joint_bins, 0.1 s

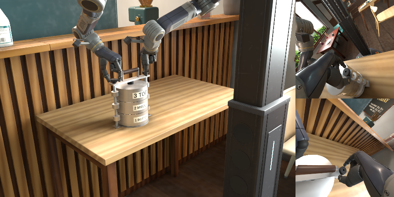R joints 18 63 -112 89 22 -91 121, 481 -89 220, 10 -6 -99, 84 -54 12, 19, tips 17 24 125, 15 72 126, 7 44 65, -10 42 57, -22 42 52. L joints -1 72 -126 18 -32 97 37, 486 85 219, -12 -5 -99, 89 43 -13, 20, tips 15 -23 124, 15 -71 126, 7 -44 64, -10 -42 57, -22 -41 52. Torso joints 799. Base. Camera -528 814 579, 70 -63 -34, -68 -74 -2

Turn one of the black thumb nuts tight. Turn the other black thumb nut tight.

128 128 128 128 128 128 128 52 128 128 128 128 128 128 128 128 129 128 127 129 128 128 129 128 128 128 128 128 128 128 54 128 128 128 128 128 128 128 128 129 128 128 130 128 128 129 128 128 128 128
